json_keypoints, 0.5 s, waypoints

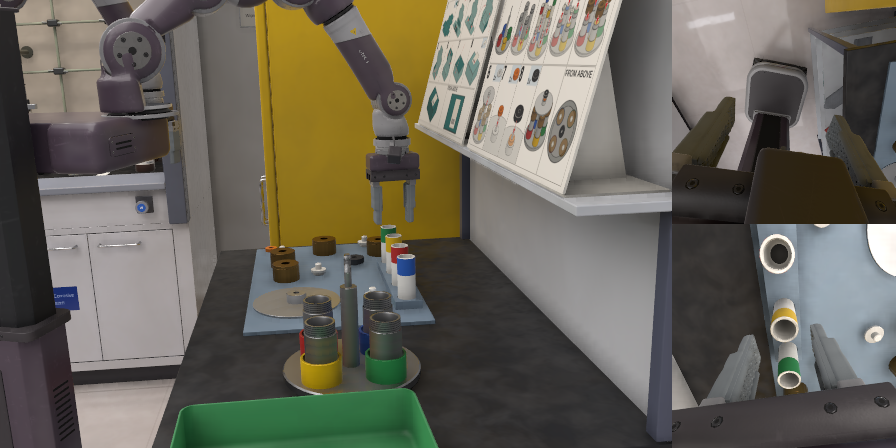R 288 -584 136, -1 0 -100, -44 90 1, 52. L 413 4 231, 0 0 -100, 0 -100 0, 94. Base. Camera -1024 -873 442, 93 29 -23, 29 -96 -4
{"right": {"points": [288.7, -583.9, 255.6, 303.5, -615.8, 135.4, 272.2, -551.4, 135.8]}, "left": {"points": [413.0, 3.6, 351.4, 412.8, -53.2, 231.3, 412.8, 60.8, 231.6]}, "base": [0.0, 0.0, 0.000]}

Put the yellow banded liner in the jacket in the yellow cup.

{"right": {"points": [288.4, -583.4, 218.0, 304.2, -615.0, 97.9, 272.8, -550.6, 98.2]}, "left": {"points": [413.6, 3.6, 351.2, 413.4, -53.0, 231.0, 413.4, 61.0, 231.4]}, "base": [0.0, 0.1, 0.000]}
